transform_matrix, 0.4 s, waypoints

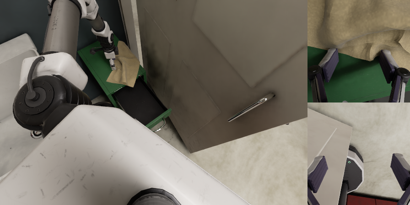R 563 -248 763, 0 0 -100, 0 -100 0, 96. L 426 593 631, -4 4 -100, -72 -70 0, 69. Camera 101 35 1421, 31 23 -92, 60 -80 0
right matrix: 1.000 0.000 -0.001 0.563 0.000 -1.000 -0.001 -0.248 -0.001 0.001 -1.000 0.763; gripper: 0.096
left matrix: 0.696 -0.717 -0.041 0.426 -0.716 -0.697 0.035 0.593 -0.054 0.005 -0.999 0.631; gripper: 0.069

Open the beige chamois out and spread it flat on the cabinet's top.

right matrix: 1.000 0.000 -0.001 0.564 0.000 -1.000 -0.001 -0.247 -0.001 0.001 -1.000 0.763
left matrix: 0.839 -0.542 -0.052 0.449 -0.541 -0.840 0.033 0.582 -0.062 0.000 -0.998 0.626; gripper: 0.076
